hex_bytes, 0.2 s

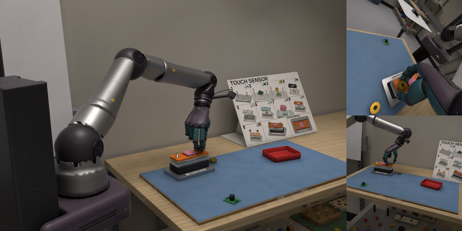R 94 470 1323, 0 100 0, -34 0 -94, 31, tips 15 24 124, 23 70 126, 6 70 125, -10 41 65, -22 39 59. Base. Camera 571, 0 26 96, 100 1 0

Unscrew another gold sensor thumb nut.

7FE7FD8077FE80A783BF480982B8008007BA7F38007CC800800800800800800800800800800
